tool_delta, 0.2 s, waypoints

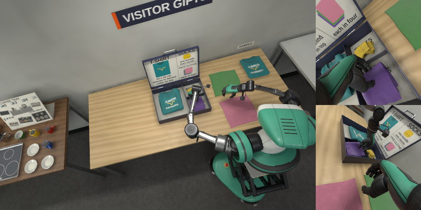R 356 1332 746, -8 100 3, -89 -8 45, 36, tips 15 21 124, 21 72 125, 4 72 125, -13 73 121, -27 75 109. L 113 1407 780, 11 94 -33, 27 -35 -90, 32, tips 16 -23 124, 21 -71 125, 4 -70 125, -12 -67 121, -28 -69 109. Base. Camera 2270, -14 87 47, 99 16 0

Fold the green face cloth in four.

R500500500500500500499t500500500i500500500m500501500r500499500l500500500 L500501499500500500499t499499500i500501501m500501500r500497501l501497499 B500500500
